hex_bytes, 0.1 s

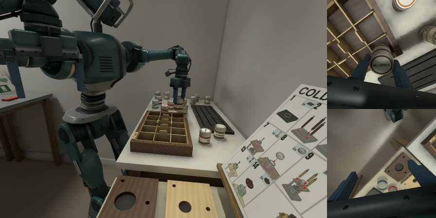R -259 84 362, -1 100 0, 65 0 76, 110. L 95 211 800, 0 100 -1, 75 1 66, 48. Base. Camera 347, 2 32 95, 100 -5 0

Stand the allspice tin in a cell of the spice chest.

8008008008008008000007F5804846800800800A3C800800800
